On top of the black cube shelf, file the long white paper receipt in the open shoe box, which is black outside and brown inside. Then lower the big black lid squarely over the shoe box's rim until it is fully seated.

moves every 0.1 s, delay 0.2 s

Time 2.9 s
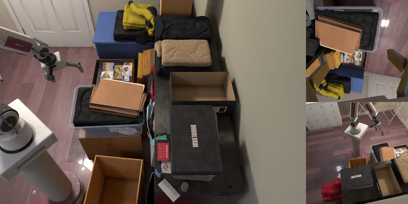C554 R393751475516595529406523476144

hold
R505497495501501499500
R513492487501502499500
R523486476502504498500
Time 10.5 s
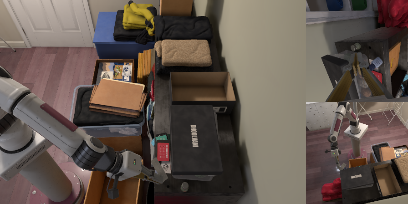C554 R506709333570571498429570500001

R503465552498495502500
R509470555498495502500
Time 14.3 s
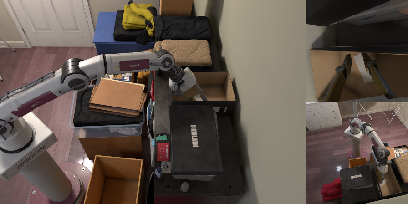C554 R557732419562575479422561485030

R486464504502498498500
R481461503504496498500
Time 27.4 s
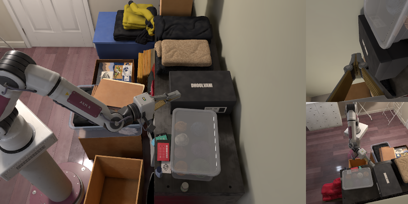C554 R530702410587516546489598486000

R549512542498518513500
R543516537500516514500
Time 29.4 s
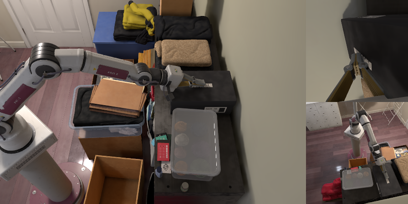C554 R554711431590540517461592492000

R460459492500500497540
R456465492500500498540
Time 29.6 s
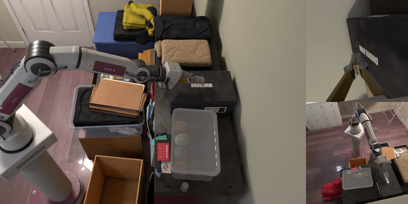C554 R548701430591538518463593493005

R458474493500500499540
R465480494500500500519
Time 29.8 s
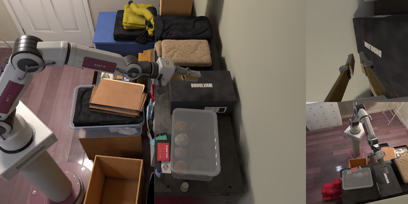C554 R542696428591537518464593493041

R478489496
hold
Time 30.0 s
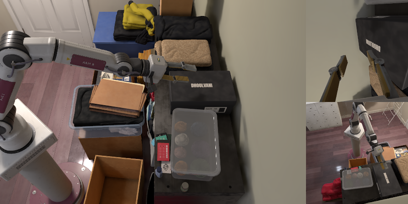C554 R535692427592536518465593493061

R498500500
hold
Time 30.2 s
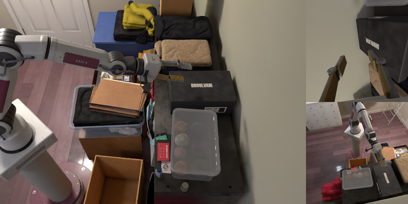C554 R533691427591536518464593493060

hold
hold
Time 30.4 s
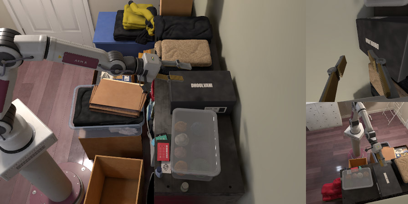C554 R533691427591537518464593493060

hold
hold
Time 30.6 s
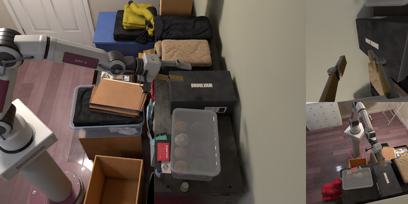C554 R533691427591537518464593493060

hold
hold
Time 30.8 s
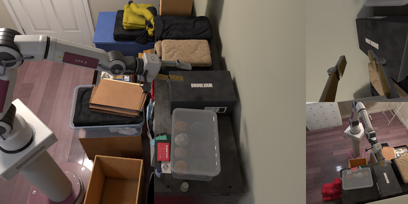C554 R533691427591537518464593493060

hold
hold
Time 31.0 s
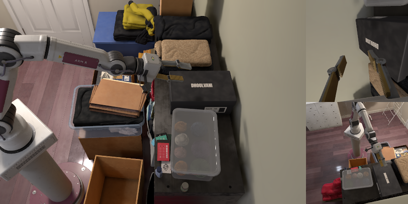C554 R533691427591537518464593493060

done
